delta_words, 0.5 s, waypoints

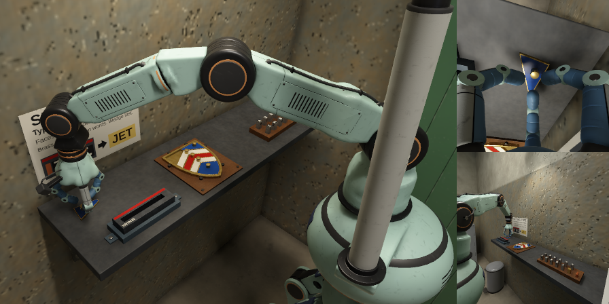R -299 666 640, 1 100 0, -54 0 84, 24, tips 0 -20 133, 18 10 133, -17 10 133. Base. Camera 691, 5 60 80, 100 -8 0

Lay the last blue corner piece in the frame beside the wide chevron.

R left 5 down 16 near 3 cw 1 open 1t500500500i500500500m500500500
